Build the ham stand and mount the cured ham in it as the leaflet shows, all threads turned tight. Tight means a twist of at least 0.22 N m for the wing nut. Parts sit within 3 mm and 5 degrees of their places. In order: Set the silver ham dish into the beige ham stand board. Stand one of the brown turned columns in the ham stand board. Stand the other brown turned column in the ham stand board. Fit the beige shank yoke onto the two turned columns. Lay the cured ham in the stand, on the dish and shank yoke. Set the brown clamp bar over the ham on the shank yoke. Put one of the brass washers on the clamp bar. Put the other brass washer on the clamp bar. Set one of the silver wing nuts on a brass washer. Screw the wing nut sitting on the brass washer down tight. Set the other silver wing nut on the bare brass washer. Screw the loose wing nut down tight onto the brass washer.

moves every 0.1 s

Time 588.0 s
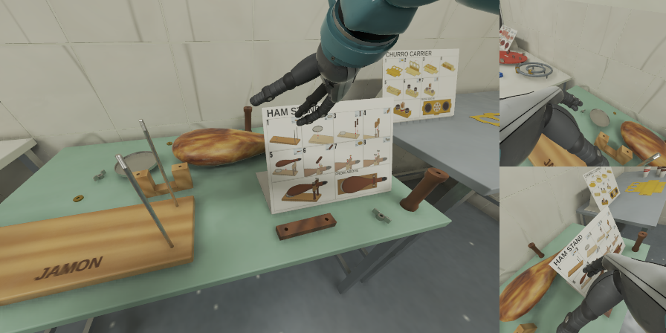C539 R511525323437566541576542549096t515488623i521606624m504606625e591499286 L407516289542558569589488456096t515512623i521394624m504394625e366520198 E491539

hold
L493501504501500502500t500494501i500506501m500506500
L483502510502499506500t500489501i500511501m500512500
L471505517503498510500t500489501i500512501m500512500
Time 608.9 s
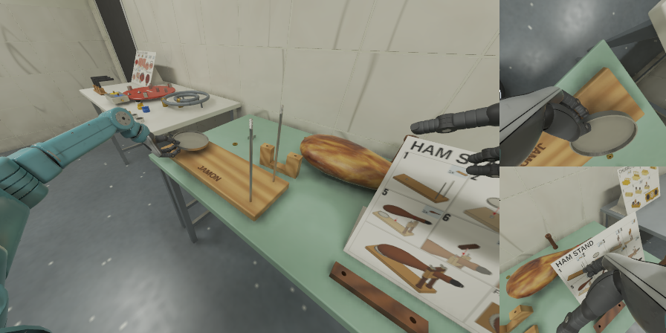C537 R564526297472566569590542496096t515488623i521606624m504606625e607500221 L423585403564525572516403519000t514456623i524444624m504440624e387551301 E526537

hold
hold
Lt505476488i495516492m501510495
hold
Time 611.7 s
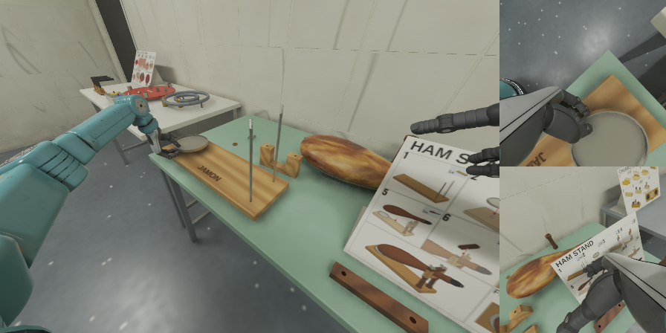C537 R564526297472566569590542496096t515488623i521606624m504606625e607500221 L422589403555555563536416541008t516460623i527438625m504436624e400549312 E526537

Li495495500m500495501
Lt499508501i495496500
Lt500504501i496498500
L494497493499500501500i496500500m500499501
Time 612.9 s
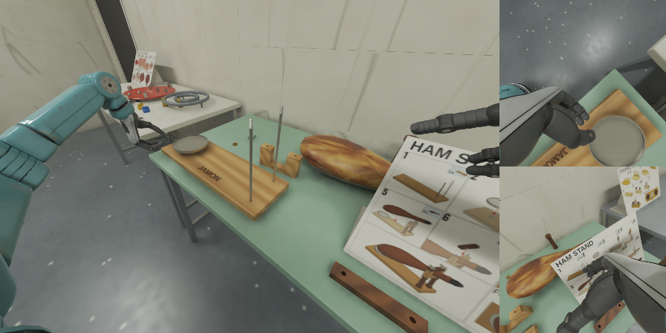C537 R564526297472566569590542496096t515488623i521606624m504606625e607500221 L413573393555556562537417542020t515471624i521436625m504435626e390544305 E526537

hold
hold
L509496493502504501500t500501500i501499500m500499500
L518492485505508503500t500507500i501493500m500493500
L525490477507511505500t500512500i500488500m500488500
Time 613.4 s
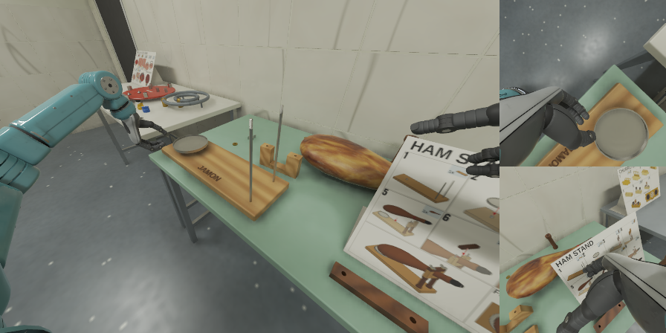C537 R564526297472566569590542496096t515488623i521606624m504606625e607500221 L417571390557555561540416537023t515472624i521434625m504434626e387544302 E526537

L529488473508512506500t500516500i500484500m500484500
L532487471508513506500
L533487471509514506500i500493500
L532487471509514506500
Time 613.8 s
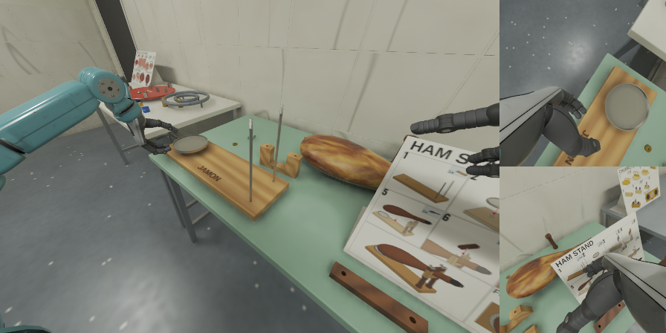C537 R564526297472566569590542496096t515488623i521606624m504606625e607500221 L432565377564553557555418515054t515488624i521418625m504418626e381542296 E526537

L532487471509514506500
L532487471508515506500
L533487471508515505500
L533486471509514505500
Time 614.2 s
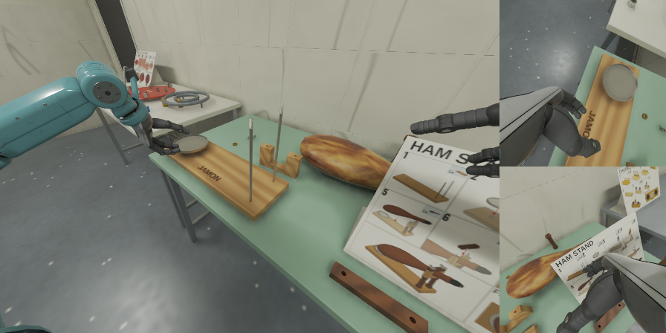C537 R564526297472566569590542496096t515488623i521606624m504606625e607500221 L445560364570551550562422493055t515488624i521418625m504418626e379540293 E526537

L533486471509514506500
L533487471509514506500
L533487472509514506500e508499510
L532487472509514506500e510499512
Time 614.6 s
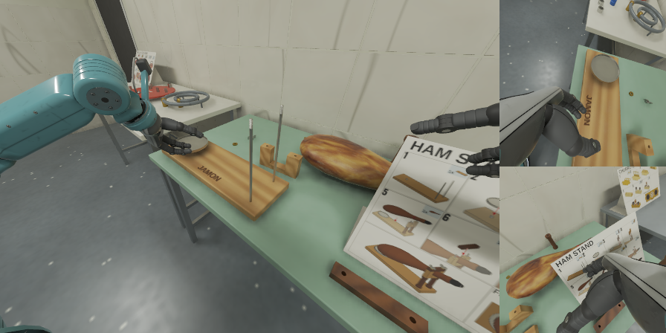C537 R564526297472566569590542496096t515488623i521606624m504606625e607500221 L459554352574552543566431470055t515488624i521418625m504418626e381540295 E526537

L531487473508513506500e512500515
L528489476507512505500
L522491481506510504500
L513495489
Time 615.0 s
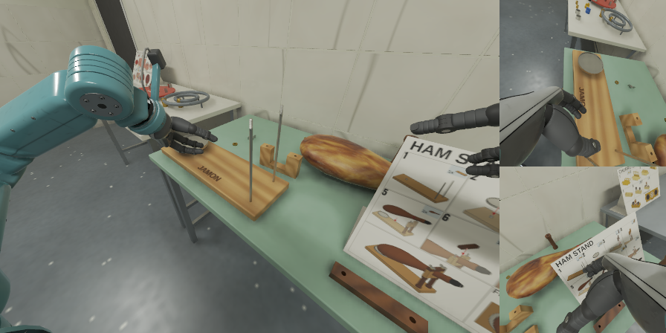C537 R564526297472566569590542496096t515488623i521606624m504606625e607500221 L470550342576553536564440453055t515488624i521418625m504418626e386540301 E526537

L505498496501502500500
hold
hold
hold
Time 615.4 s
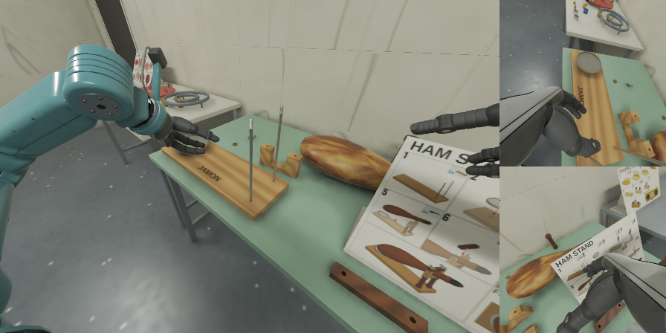C537 R564526297472566569590542496096t515488623i521606624m504606625e607500221 L470550342577553536564440452055t515488624i521418625m504418626e387540302 E526537

R500498500 L500498500
R499493499e500501504 L499493500e501497500
R499487499e500498505 L499487499e502494500
R499481499501500500500e499493503 L499481499e503489499
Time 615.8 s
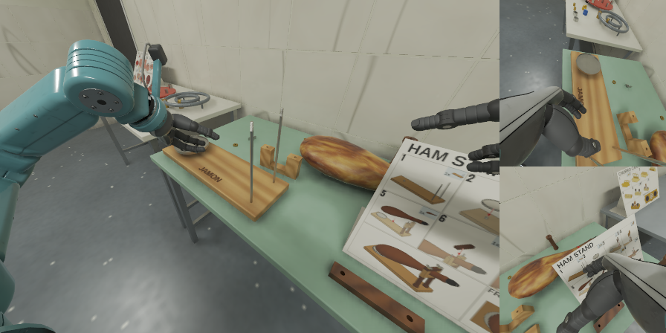C537 R564525298472566569590542496096t515488623i521606624m504606625e608503223 L471549343577553536564440452055t515488624i521418625m504418626e388542303 E526537

R499476498e498488502 L500476499e505486500
R499472499e496485501 L500472499501500500500e506484500
R500474500e496483500 L500474500e505484499
R500477500e496483498 L500477500e503483498
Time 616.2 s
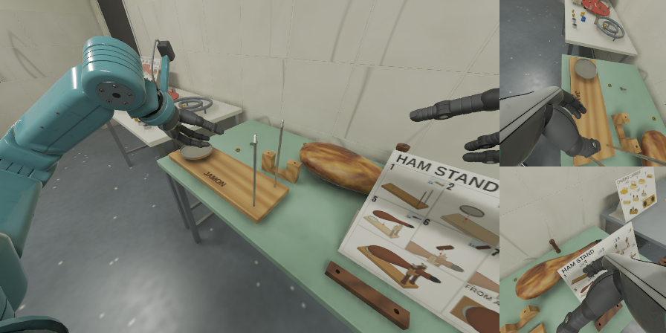C537 R566524302472566570590543496096t515488623i521606624m504606625e609507228 L473548347577553536564440452055t515488624i521418625m504418626e392546308 E526537

R500479500e496484498 L500479500e503483498
R501481500e497485498 L500481500e503485498
R500482500e497484498 L500482500e503485497
R500478500e496482497 L500479500e503482497
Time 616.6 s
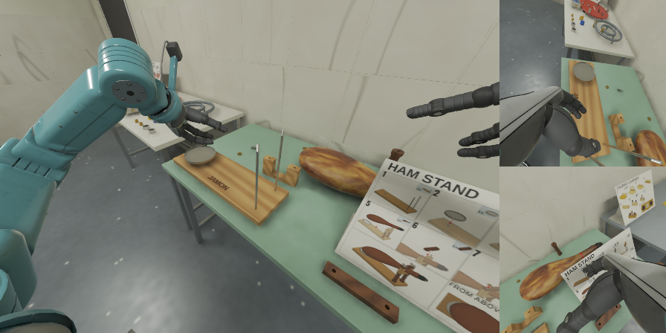C537 R568525306472566570590542496096t515488623i521606624m504606625e609509231 L475548351577553536564440452055t515488624i521418625m504418626e395548311 E526537

R500478500e496482498 L500478500e503482498
R500481500e497484498 L500481500e503484498
R500482501e497484498 L500482500e503485498
R500482501e497484498 L500482501e504486498
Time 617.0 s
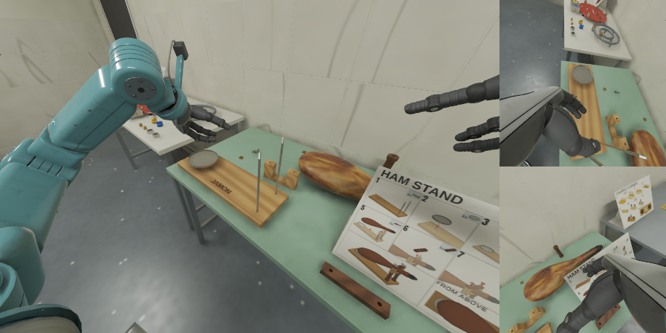C537 R570524310472566570590542496096t515488623i521606624m504606625e610510233 L477548354577553536564440452055t515488624i521418625m504418626e398549313 E526537

R500481500e497484499 L500481501e504485498
R500481500e497484499 L501481500499500500500e504484498
R501481501e497483499 L501480500e505484498
R501481501e497483498 L500480501e505485497
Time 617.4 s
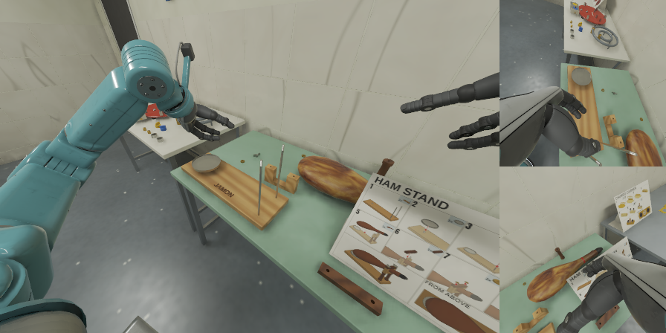C537 R572526313472566570590542496096t515488623i521606624m504606625e610513236 L479549358577553536564439452055t515488624i521418625m504418626e402552316 E526537

R501483501500500500500e497483498 L500484501e503486496
R501488501e498488500 L500489501e503490497
R500495501499500500500e499496502 L501495501e505498499
Le505503501
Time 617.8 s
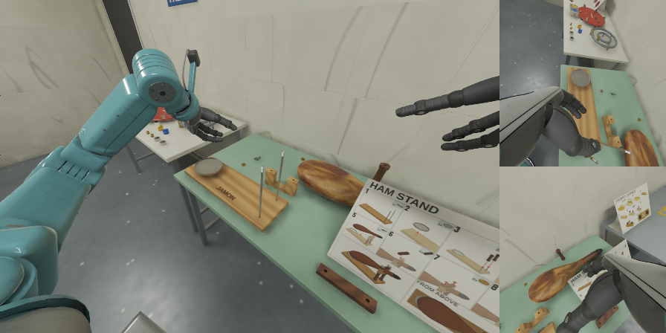C537 R573528316472566569590542496096t515488623i521606624m504606625e610514238 L480551361577553536564439452055t515488624i521418625m504418626e404555317 E526537

R500500501
hold
R500498500
hold
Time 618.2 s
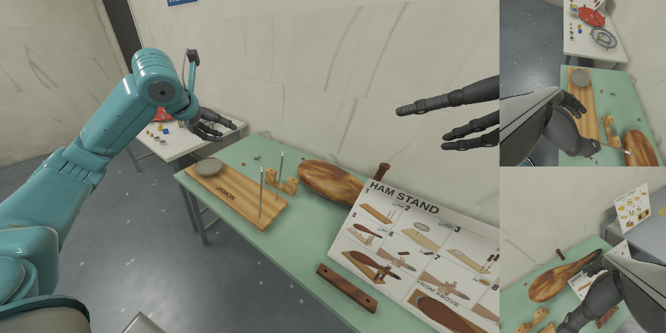C537 R573528316472567569590542496096t515488623i521606624m504606625e610514239 L480551361577553536564439452055t515488624i521418625m504418626e405555317 E526537

B500499499
B499493496
B497482491
B495471484
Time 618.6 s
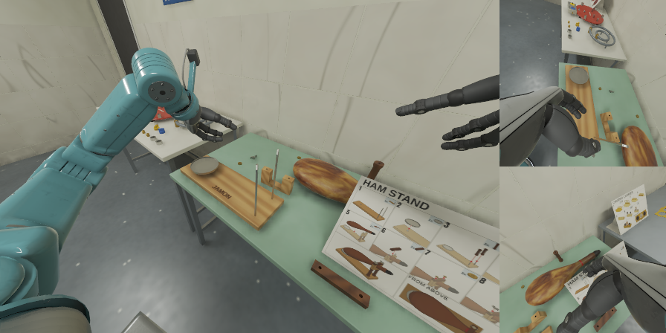C537 R573528316472567569591542496096t515488623i521606624m504606625e609514240 L480551361577553536563439452055t515488624i521418625m504418626e404555317 E526537

B494460478
B492451473
B491444470
B490440467
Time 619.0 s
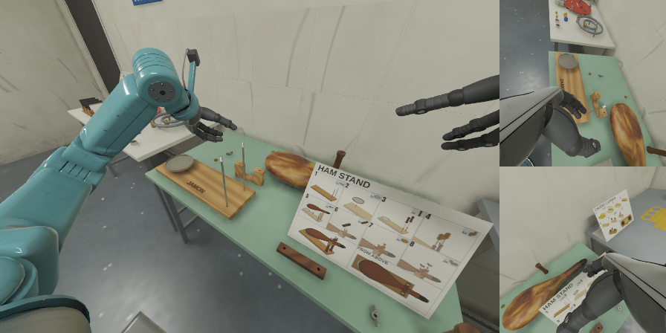C537 R573528316472567569590542496096t515488623i521606624m504606625e607514242 L480551361577553536564439452055t515488624i521418625m504418626e401555318 E526537

B489438466
B489438466
B490440467
B490445469
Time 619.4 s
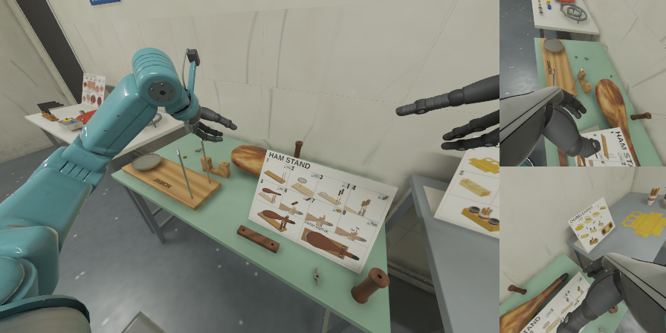C537 R573528316472566569590543496096t515488623i521606624m504606625e610514239 L480551361577553536564439452055t515488624i521418625m504418626e405555317 E526537

B491451473
B493460477
B496470483
B497481489
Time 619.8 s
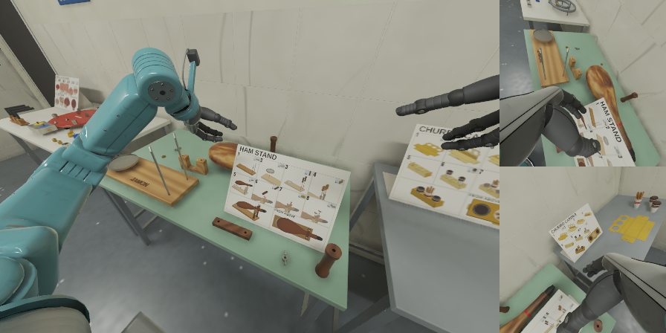C537 R573528316472566569590543496096t515488623i521606624m504606625e608514240 L480551361577553536564440452055t515488624i521418625m504418626e403555318 E526537

B499491495
hold
hold
hold
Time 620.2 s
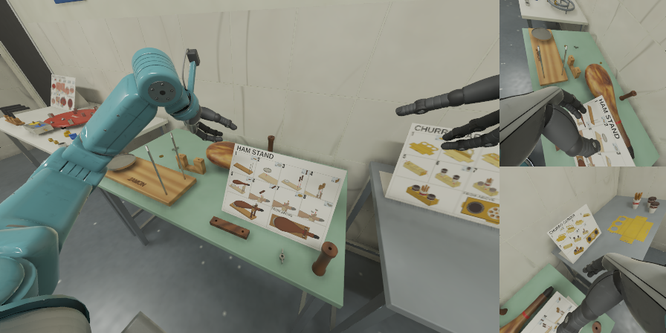C537 R573528316472567569590542496096t515488623i521606624m504606625e610514238 L480551361577553536564439452055t515488624i521418625m504418626e405555317 E526537

hold
hold
hold
hold
L507508493502503501500
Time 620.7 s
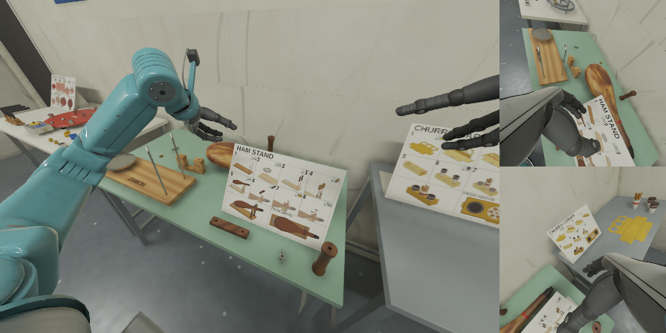C537 R573528316472567569590542496096t515488623i521606624m504606625e610514238 L480551361577553536564439452055t515488624i521418625m504418626e405555317 E526537

L516517486504506503500
L523526480506509504500
L527530477507511505500
L529533475508512506500
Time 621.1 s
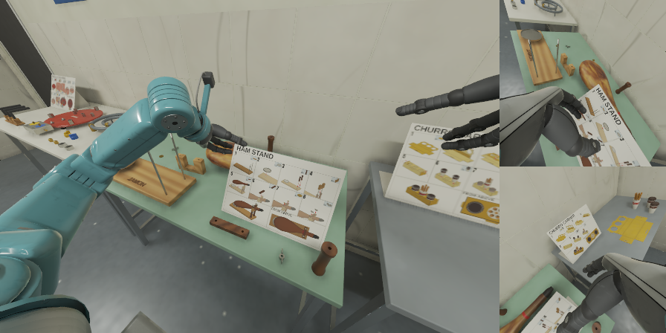C537 R573528316472567569590542496096t515488623i521606624m504606625e610514238 L488561353578555531561447440055t515488624i521418625m504418626e406560316 E526537

L530534474508512506500
L530534473508512505500
L531534473508512505500
L531534474508513506500e518519500
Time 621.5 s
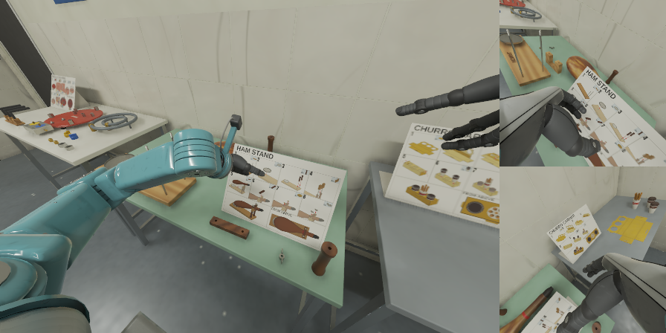C537 R573528316472567569590542496096t515488623i521606624m504606625e610514239 L499573343578557525554459426055t515488624i521418625m504418626e412569316 E526537

L530534474508513506500e519518499
L530533473508512505500e520519498
L530534473508512505500
L530534474508512506500
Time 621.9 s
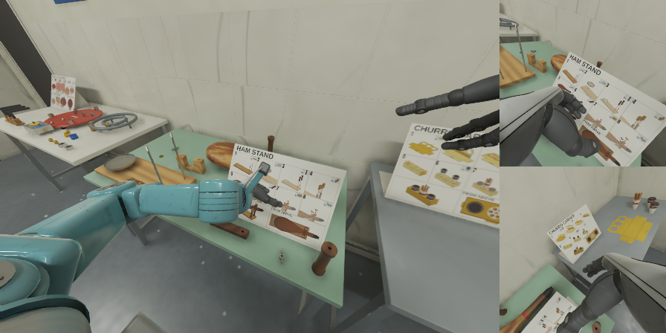C537 R573528316472567569590542496096t515488623i521606624m504606625e610514239 L514590330577562517540474412055t515488624i521418625m504418626e421577316 E526537

L530534474508512506500
L531533473508512505500e524518495
L530534473508512505500e524515495
L530533474508512506500
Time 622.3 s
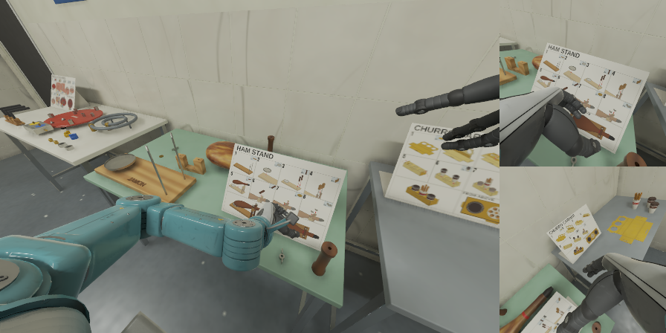C537 R573528316472567569590542496096t515488623i521606624m504606625e610514239 L527604319574566512526488404055t515488624i521418625m504418626e431585313 E526537

L528531475507512506500
L523524480506509504500
L515517487504506502500
L509511492502504502500
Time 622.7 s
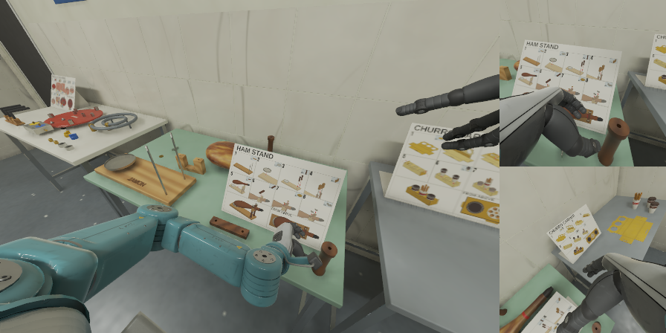C537 R573528316472567569590542496096t515488623i521606624m504606625e610514239 L536615310571570508513498401055t515488624i521418625m504418626e440590310 E526537

L506507495501503501500
L503504497
hold
L501500499500500500500
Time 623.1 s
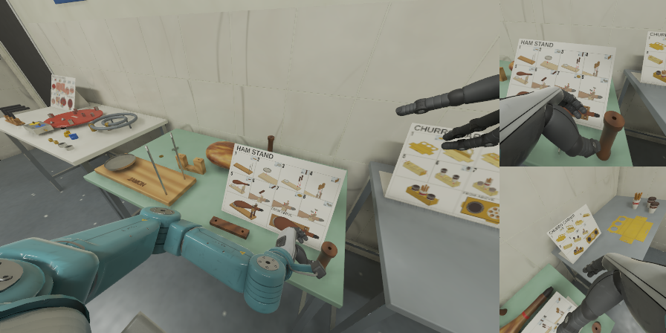C537 R573528316472567569590542496096t515488623i521606624m504606625e610514239 L538617308571570507511500401055t515488624i521418625m504418626e441591309 E526537

Le502497503
hold
hold
hold
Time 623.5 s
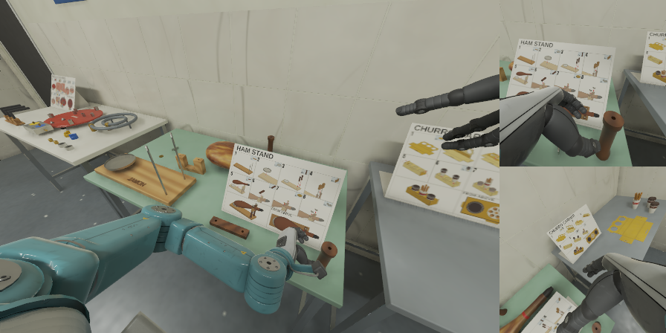C537 R573528316472567569590542496096t515488623i521606624m504606625e610514238 L538617308571570507511500401055t515488624i521418625m504418626e441590310 E526537

L508508501500501500500
L517517503500502500500
L523523503500502500500
L524523503500502500500
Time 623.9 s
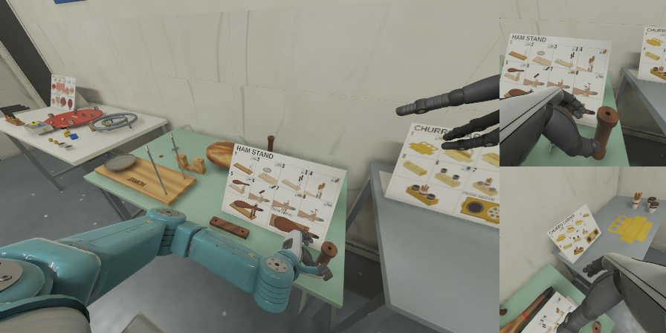C537 R573528316472567569590542496096t515488623i521606624m504606625e610514238 L544623309571571506509500400055t515488624i521418625m504418626e445592308 E526537

L521521502e517504495
L517518501
L513513501501500500500
L510510501
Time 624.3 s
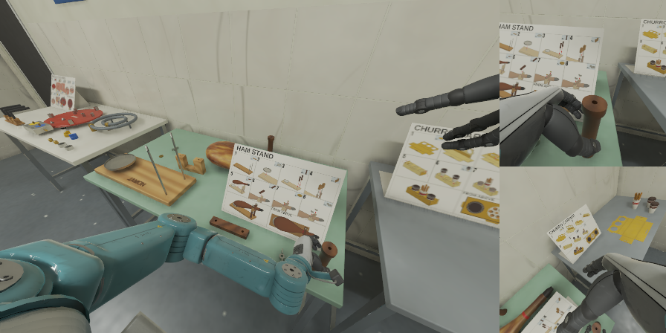C537 R573527316472567569590542496096t515488623i521606624m504606625e610514238 L551630310571571505508500400055t515488624i521418625m504418626e451594306 E526537

hold
L502502500
hold
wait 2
L499500500t500493500i500505500m500506500
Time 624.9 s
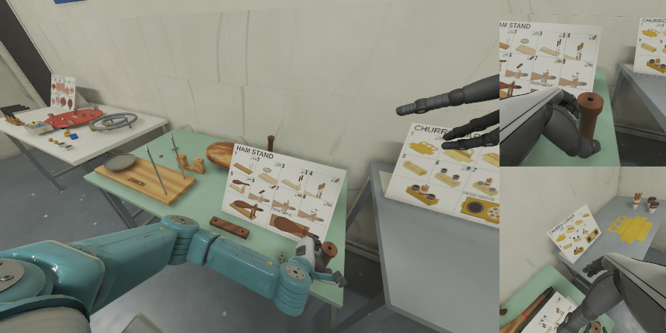C537 R573527316472567569590542496096t515488623i521606624m504606625e610514238 L553632310571571506508500400055t515488624i521418625m504418626e453595305 E526537

hold
Li500505500m500506500
Lt500495500i500505500m500506500
Li500505500m500506500
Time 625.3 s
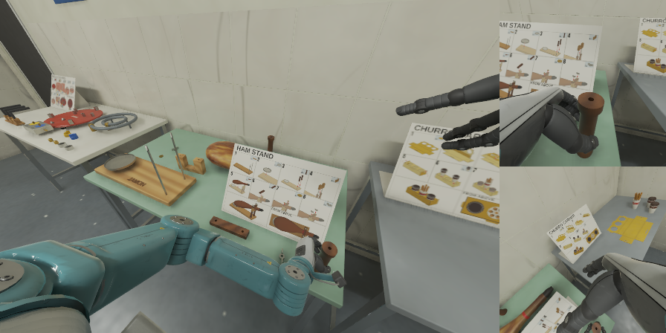C537 R573527316472567569590542496096t515488623i521606624m504606625e610514238 L553632310571571506508500400040t515480625i521425625m504426626e452595305 E526537

Lt500496500i500505500m500506500
Lt500496500i500505500m500506500
Lt500496500i500505500m500506500
Lt500495500i500505500m500506500
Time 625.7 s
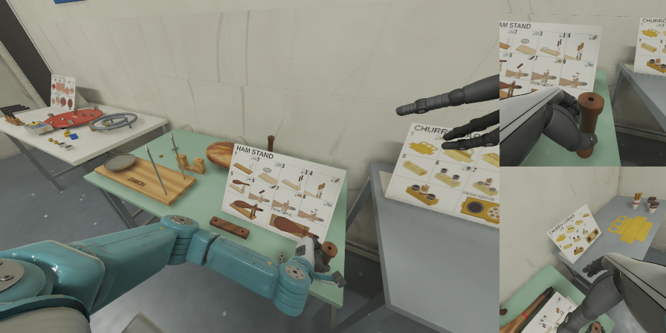C537 R573527316472567569590542496096t515488623i521606624m504606625e610514238 L553632310571571506508500400030t515477625i521431625m504433626e452595305 E526537

Lt500500499i500505500m500501500
Li500505500m500501499
Lt500497500i500501500m500503499
Lt501490499i500503499m500505499
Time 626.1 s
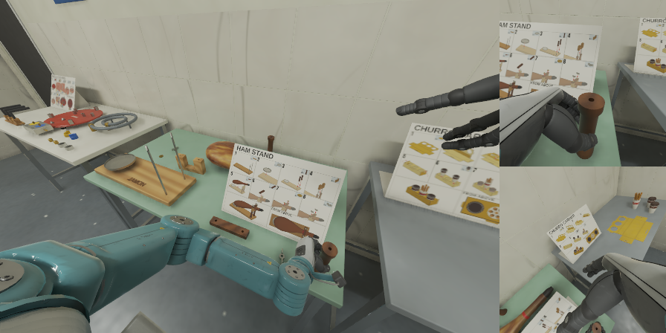C537 R573527316472567569590542496096t515488623i521606624m504606625e610514238 L553632310571571506508500400029t515478625i521434626m504434626e452595305 E526537

Lt501483497i500506498m500506498
Lt502481495i499509497m500507497
hold
Li499510497m500508497
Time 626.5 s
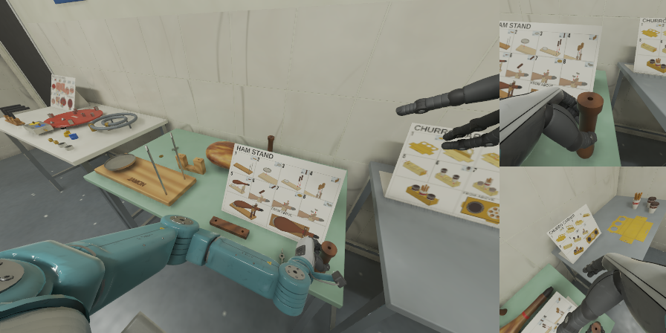C537 R573527316472567569590542496096t515488623i521606624m504606625e610514238 L553632310571571506508501400026t515475624i521434625m504435625e452595305 E526537

Lt501483496
L500495500
L500487500
L500479500e502492507
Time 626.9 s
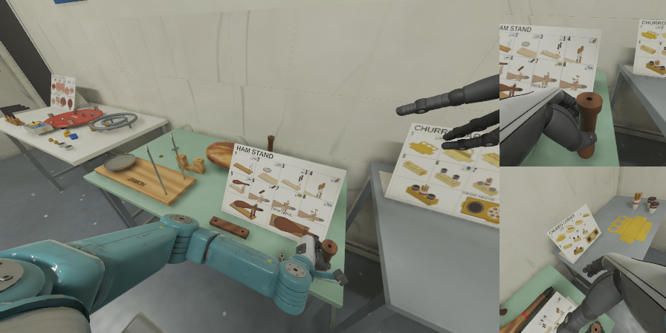C537 R573527316472567569590542496096t515488623i521606624m504606625e610514238 L553628310570571506508500400026t515475624i521434625m504435625e452594305 E526537

L500474500
L501473500
L501476500
L500482500
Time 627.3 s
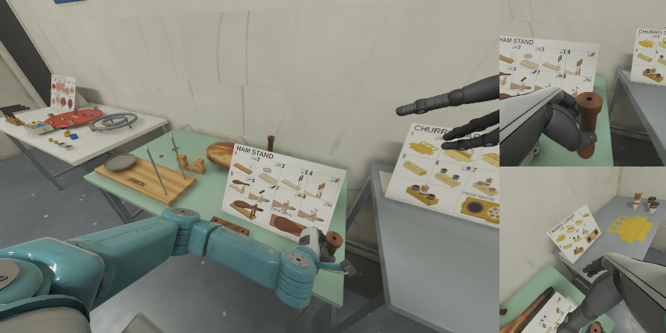C537 R573528316472567569590542496096t515488623i521606624m504606625e610514238 L553618310570571506508501400026t515475624i521434625m504435625e454591308 E526537

L500491500
L500498500
hold
hold
L489495507499497500500e493496505
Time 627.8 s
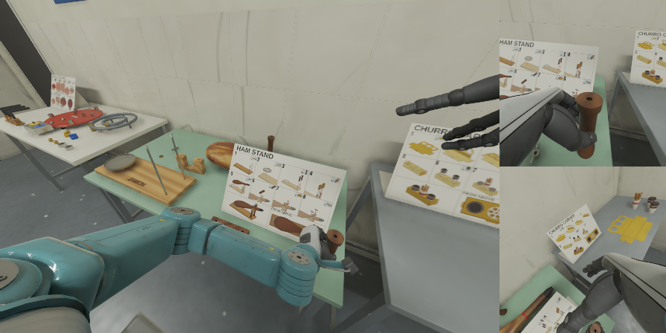C537 R573528316472567569590542496096t515488623i521606624m504606625e610514238 L553617310571571506508500400026t515475624i521434625m504435625e454590309 E526537

L478490515499493500500t500483496e485494507
L469485522500490500500e479493508
L464484526500488501500e476493508
L461482528500487501500e475492508
